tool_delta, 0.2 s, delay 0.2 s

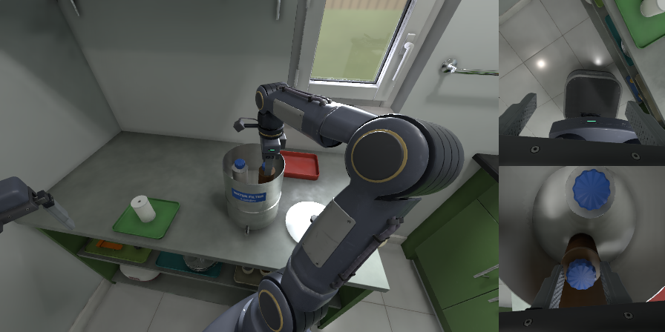R 58 420 466, 0 100 0, -2 0 100, 44. L -399 341 170, 0 100 0, 74 0 68, 110. Base. Head -43 42. Camera 652, 0 67 74, 100 0 0

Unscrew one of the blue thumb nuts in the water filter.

R500500500500500607500 L500500500500500500500 B500500500
